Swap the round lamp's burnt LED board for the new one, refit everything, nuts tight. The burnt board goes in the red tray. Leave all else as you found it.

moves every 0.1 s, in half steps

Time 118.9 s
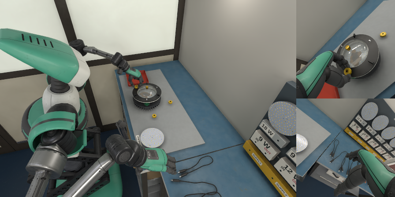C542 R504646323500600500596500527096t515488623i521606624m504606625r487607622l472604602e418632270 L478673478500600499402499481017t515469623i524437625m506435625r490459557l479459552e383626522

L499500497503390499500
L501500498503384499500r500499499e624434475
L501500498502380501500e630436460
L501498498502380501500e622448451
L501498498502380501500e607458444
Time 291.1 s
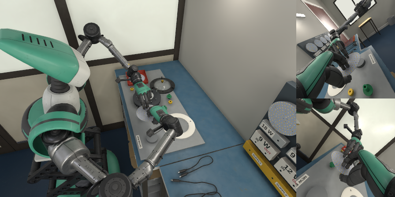C542 R502671402479588542461453579022t515527625i524564625m506564625r490541562l478540556e476636299 L492669425521588458461547579021t515471624i523435625m506435624r490459562l479460556e415598508

R501500554501492498500e529514545 L494498550501492498500e458530533
R499500553501492498500 L494500550500492500500e456532532
R500498551501492498500e526512547 L495498548500492500500e456532528
R500500551501492498500e524518551 L493500547502492501500e455532525
R501502554500492500500e523516553 L495500548503490499500e456532523
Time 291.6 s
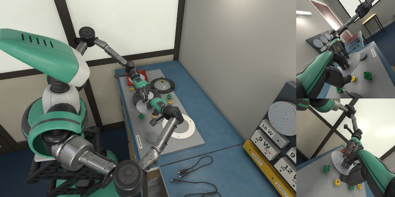C542 R503671418476588541454453575022t515527625i524564625m506564625r490541562l478540556e483640312 L490669440525588460455547576021t515471624i523435625m506435624r490459562l479460556e403607517

R501500554501492498500 L497498549501490498500e457532519
R499500553501492498500 L494500550500492500500e458534517
R499498553499492497500 L494498550500492500500e460532514
R501498554499494497500 L495498548501492498500e462530510
R499502553501494498500 L495500548503492499500e463530508
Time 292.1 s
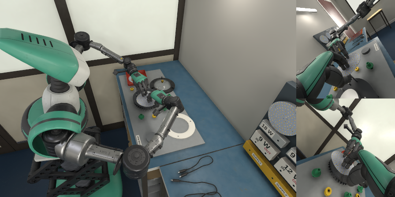C542 R503670432474589539448453571022t515527625i524564625m506564625r490541562l478540556e488641327 L489669453529588462450548572021t515471624i523435625m506435624r490459562l479460556e391615521

R500502551501492498500 L495500548502492501500e463536508
R502500552501492498500e506514566 L495498548500492500500e464536507
R501500554500492500500 L494498550501492498500e465536505
R499502553500492500500 L494500550501492498500e467536501
R499500553501492498500 L497500549502492501500e469532501
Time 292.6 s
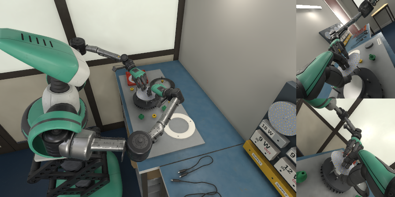C542 R503671447471588537442453567022t515527625i524564625m506564625r490541562l478540556e490643344 L488669466533588465445548569021t515471624i523435625m506435625r490459562l479460556e382625522

R501500554499492497500 L495500548502492501500e472528500
R502498552499494497500 L496496546501492498500
R499498546501494498500 L495496544501492498500
R498500527 L497498526
R501500510 L499498509
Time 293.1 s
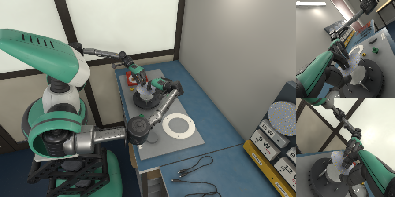C542 R503671459470588536438453563022t515527625i524564625m506564625r490541562l478540556e488642360 L486669477535588468441547565021t515471624i523435625m506435624r490459562l479460556e376632522

hold
hold
R498506499 L500506500
R499512502 L500514500
R500516500 L500518500
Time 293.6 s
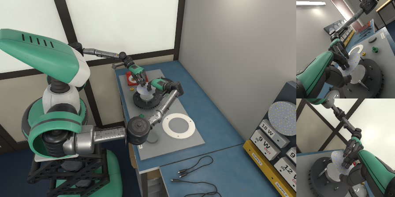C542 R503672459470588536438453563022t515527625i524564625m506564625r490541562l478540556e488642361 L487670477535588468441547565021t515471624i523435625m506435624r490459562l479460556e376632522

R500516500 L500516500
R500516500 L500516500
R500514500 L500516500
R500514500 L500516500
R499516502 L500516500
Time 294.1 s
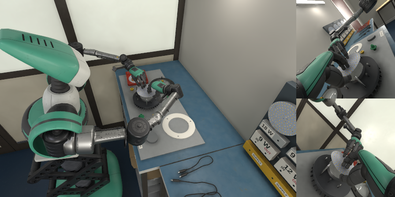C542 R503676459470588536438453563022t515527625i524564625m506565625r490541562l478540556e487644361 L487675477535588468441547565021t515471624i523435625m506435625r490459562l479460556e376631522

R497516501 L500516500
R498514499 L500516500
R500514500 L501516498
R500514500 L501518498
R500514500 L498518499e503504499
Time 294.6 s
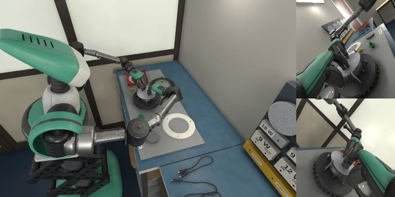C542 R503681459470588536438453563022t515527625i524564625m506564625r490541562l478540556e487647362 L487680477535588468441547565021t515471624i524435625m506435624r490459562l479460556e378631522

R500514500 L498516499e503506499
Rt500502499r500498503l501499503 Le503504499
Rt500503499
Rm500500501r500499503
Rt500504500l500500501
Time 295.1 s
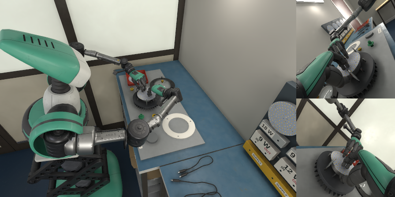C542 R503682459470588536438453563021t515527624i524564625m506564625r490539565l479539559e487648362 L487682477535588468441547565022t515471624i523435625m506435624r490459562l479460556e378632522

Rr500501501
Rt500505499r500501501 L500500500
R499502502t500505499 L499500502500500500500
R498502503t500505499 L498502503
R498504503t500505499 L499504502
R499506502t500506499 L500506500
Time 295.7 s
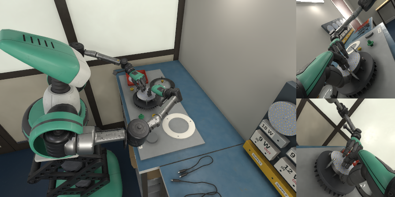C542 R503683459470588536438453563021t515528625i524564625m507564626r490540566l479539559e486648362 L487682478535588468441548565021t515471624i523435625m506435624r490459562l479460556e377632522

R499506502 L500506500
R499506502m499499500 L500506500
R500506500t500506498 L500506500
R498504499t500507498 L501504498
L501502498
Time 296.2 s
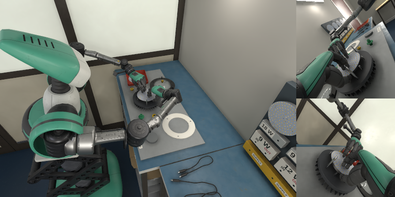C542 R503685459470588536438453563020t515529625i524564625m506564625r490540566l479539559e486649363 L487684478535588468441548565022t515472624i523435625m506435624r490459562l479460556e378632522

hold
R499500502m501499500
Rt501507498
hold
Rt501503499i500504500m500503500 Lt500496499
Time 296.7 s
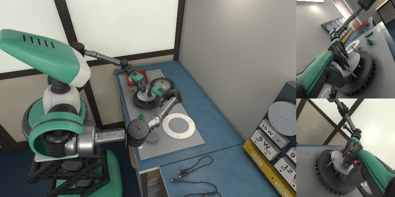C542 R503685459470588536438453563020t515529624i524564625m506565625r490540566l479539559e486649363 L487684478535588468441548565022t515472624i523435625m506435624r490459562l479460556e378632522

R500500500 L500498500t500498500i500499501m500499501r500500501l500501501
R501500498t500502499i500503500m500504500 L497500501t500501500i500498501m500498501r500500502l500500502
R502498497t500501499 L496500502t500502500i500498501m500497501r500501503l500500502
R502498497t500500499 Lt500502500i500498500r500501503l500500502
R502498497t500498500 L498498503r500500502
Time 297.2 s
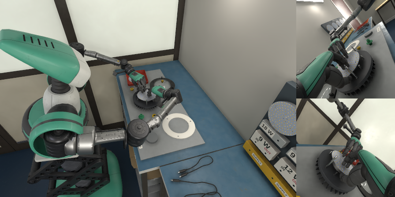C542 R504685459470588536438453563024t516529623i524568625m506569625r490540566l479539559e486649363 L486684478535588468441547565027t515474625i524432626m506432625r490460565l478460558e377632522

R503500495t499497501m500499500 L498500503
R503500495t499497501 L495500504l501500501
R505500496t500498501 L495500504
R505498496 L495498504
R502498497 L495498504
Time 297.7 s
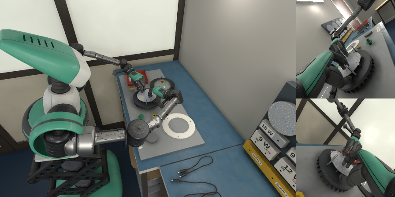C542 R505685458470588536438453563027t515526625i524568625m506568625r490540566l479539559e486649362 L485684480535588468441547565027t515474625i524432625m506432625r490459566l479460559e376633522

R503500495 L496500502
R503500495 L496500502
R505498496 L495498504
R505490496 L495490504
R502474497 L499474502
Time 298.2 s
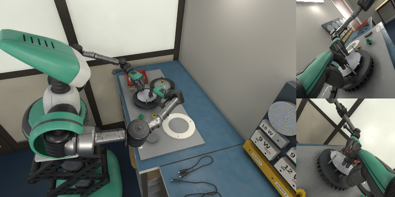C542 R506684457470588536438453563027t515526625i524568625m506568625r490540566l479539559e486648362 L484683481535588468441547565027t515474625i524432625m506432625r490459566l479460559e374635522

R501458498 L500458500
R498448499 L498450499
R498446499 L498446499e491496499
R500448500 L500448500e495494501
R500456500 L499456502e496494502
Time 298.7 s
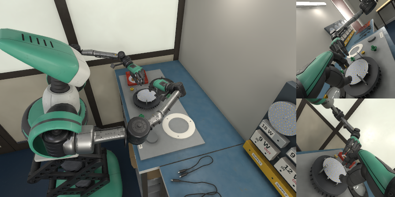C542 R506670457470588536438453563027t515526625i524568625m506568625r490540566l479539559e487643361 L484670481535588468441547565027t515474625i524432625m506432625r490459566l479460559e372634521

R498478499 L499478502
R500492500
hold
hold
R499476497t500496500i500503500m500504500
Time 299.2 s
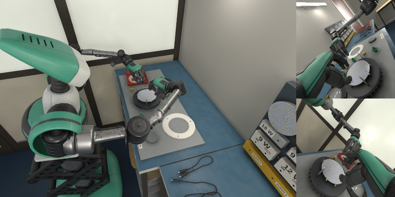C542 R506668457470588536438453563027t515526625i524568625m506568625r490540566l479539559e488642361 L484668481535588468441547565027t515474625i524432625m506432625r490459566l479460559e372634521

R499454490500502500500t500491500i500509500m500509500
R496454459497510498500t500490500i500509500m500509500
R493472424494522494500m500506500e516494377
R489486396491528495500t500497500e505496348
R487496384491532495500e488492342
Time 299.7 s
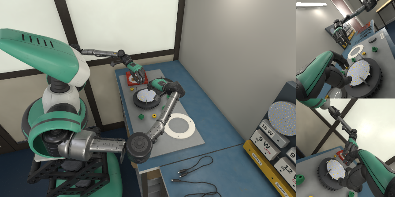C542 R505660439480591536448459575047t515516625i524577625m506578625r490540566l479539559e490639338 L484668481535588468441547565027t515474625i524432625m506432625r490459566l479460559e372634521

R486502381489532496500e472490349
R486500381489532496500e458484362
R485502383488532497500e445482373
R486500381488532497500e434480383
R488500382487532499500e427482395
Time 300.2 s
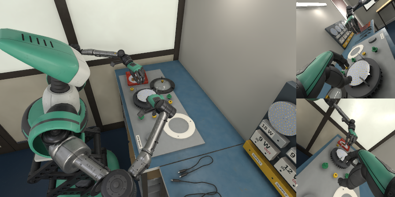C542 R502661407494595530473470591047t515516625i524577625m506578625r490540566l479539559e477635301 L484668481535588468441547565027t515474625i524432625m506432625r490459566l479460559e372634521

R490502383487532499500e418484403
R490500383487532499500
R490500383486532501500
R490500383486532501500
R491502381487532502500
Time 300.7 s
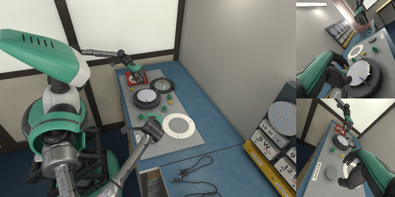C542 R500661375503598519503481598047t515516625i524577625m506578625r490540566l479539559e452631278 L484668481535588468441547565027t515474625i524432625m506432625r490459566l479460559e372635521

R491502381486532504500
R492502382486532504500
R492502382486532504500
R492502382487532506500
R492500382487532506500e414500492
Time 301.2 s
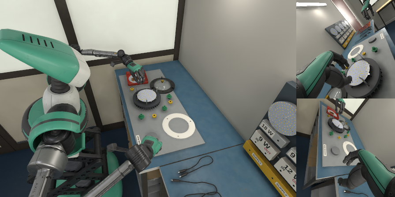C542 R497662342503600507533492594047t515516625i524577625m506578625r490540566l479539559e424629270 L484668481535588468441547565027t515474625i524432625m506432625r490459566l479460559e372635521

R494500388487532506500e428502497
R496500407490526506500
R498500432493518505500
R499502462
R500500488497502501500
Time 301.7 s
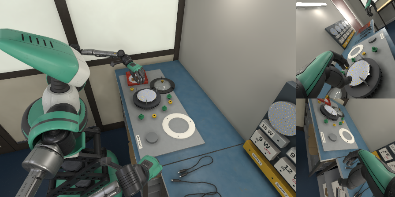C542 R496662324500600501549499587047t515516625i524577625m506578625r490540566l479539559e411629270 L484668481535588468441547565027t515474625i524432625m506432625r490459566l479460559e372634521

hold
hold
hold
L502494497498500499500
L511484493494498494500
L523470488491494488500
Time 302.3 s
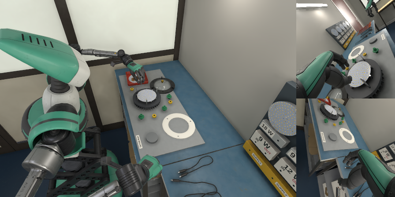C542 R496662324500600500549500587047t515516625i524577625m506578625r490540566l479539559e411629270 L485666480537587467441550564027t515474625i524432625m506432625r490459566l479460560e373634521

L533456482488490484500
L543444479483486481500
L552432479478480478500
L558426480475474479500
L561426487473470482500
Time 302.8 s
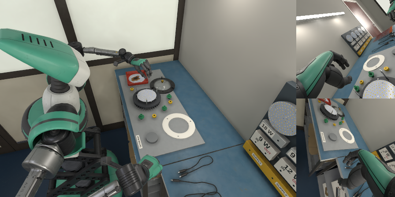C542 R496662324500600500549500587047t515516625i524577625m506578625r490540566l479539559e411629270 L498650475556573461443569545027t515474625i524432625m506432625r490459566l479460560e377630522

L561432494473464487500
L557444501475458492500
L553462505476454502500e530480501
L545484510479454513500e535476500
L532508509484454523500e535480500
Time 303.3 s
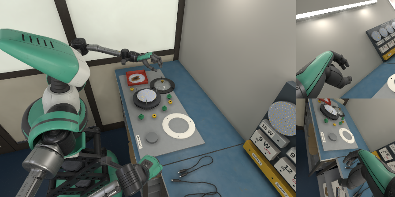C542 R496662324500600500549500587047t515516625i524577625m506578625r490540566l479539559e411629270 L514638476571564470434575505027t515474625i524432625m506432625r490459566l479460560e386624522

L518530506488456532500e536484498
L501550498494462543500e537482496
L485558489500468548500e538478494
L471558483502474552500e538484494
L458556478506480552500e536486493
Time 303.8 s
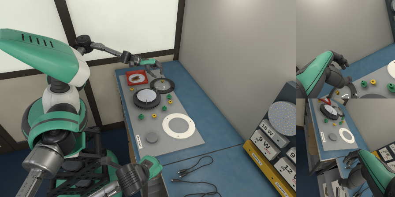C542 R496662324500600500549500587047t515516625i524577625m506578625r490540566l479539559e411629270 L513649476552584486416549478027t515474625i524432625m506432625r490459566l479460560e396620521

L448550474509488552500e536482491
L443540474511494548500e530484492
L442530476510498543500
L449524480509500536500
L461514484509500528500
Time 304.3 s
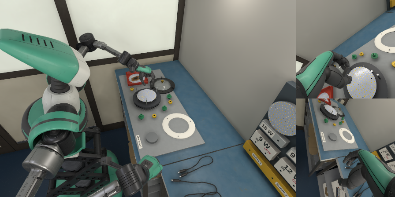C542 R496662324500600500549500587047t515516625i524577625m506578625r490540566l479539559e411629270 L498662469513599497404511473027t515474625i524432625m506432625r490459566l479460560e403616519

L472508488505500519500
L484504495503502511500
L494500499
hold
hold
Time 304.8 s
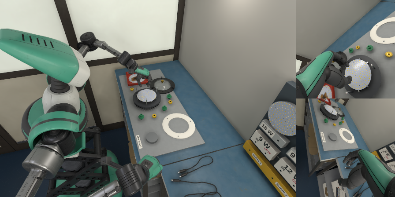C542 R496662324500600500549500587047t515516625i524577625m506578625r490540566l479539559e411629270 L492663467500600500403500474027t515474625i524432625m506432625r490459566l479460560e404614519

hold
hold
L498490483t500502500i500498500m500497500
L495484460
L492496430t500502500
L490514406
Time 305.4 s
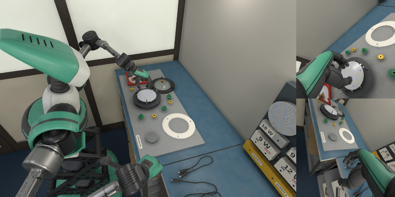C542 R496662324500600500549500587047t515516625i524577625m506578625r490540566l479539559e411629270 L491662456500600500403500474032t515476625i524430625m506429626r490459566l479460560e410612516

L488522393
L486524392
L489524396e579476444
L490528406
L493540433
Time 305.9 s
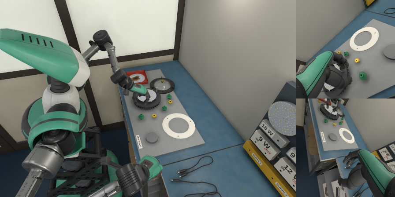C542 R496662324500600500549500587047t515516625i524577625m506578625r490540566l479539559e411629270 L488670429500600501403500474032t515476625i524430625m506429626r490459566l479460560e431606503

L495554465
L497556489
L497548498498500499500
L498528499e506508497
L500508500
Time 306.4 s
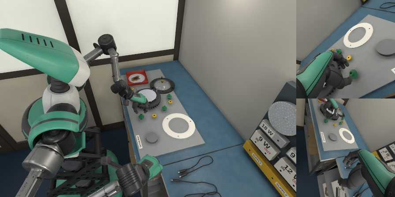C542 R496662324500600500549500587047t515516625i524577625m506578625r490540566l479539559e411629270 L487681426500600500403500474032t515476625i524430625m506429626r490459566l479460560e437611499

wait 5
L500498500
hold
hold
hold
L499512502
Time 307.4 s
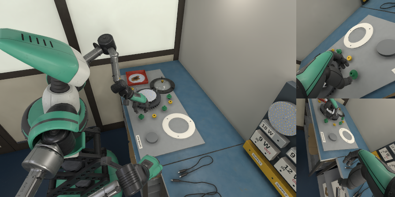C542 R496662324500600500549500587047t515516625i524577625m506578625r490540566l479539559e411628270 L488681427500600500403500474032t515476625i524430625m506429626r490459566l479460560e437610499

L499524502
L499528502
L499524502
L500522500
L498520499
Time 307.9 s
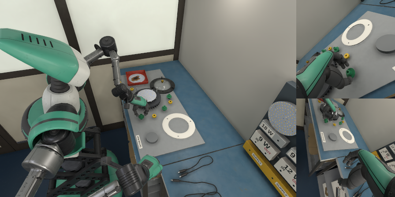C542 R496662324500600500549500587047t515516625i524577625m506578625r490540566l479539559e411628270 L488688427500600500403500474032t515476625i524430625m506429626r490459566l479460560e439614499

L498512499
hold
L500500500
hold
Lt500496500i500503500m500503500
Lt500494500i500505500m500505500
Lt500494500i500505500m500505500
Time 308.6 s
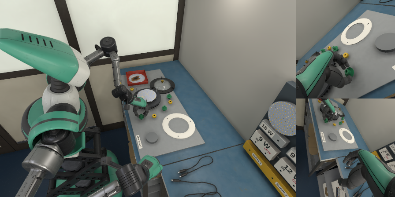C542 R496662324500600500549500587047t515516625i524577625m506578625r490540566l479539559e411628270 L487689427500600500403500474024t515472625i524433626m506433626r490459566l479460560e439615498

Lt500495500i500505500m500506500
Lt500495500i500505500m500506500
Lt500495500i500506500m500506500
Lt500495500i500506500m500506500
Lt500495500i500506500m500506500
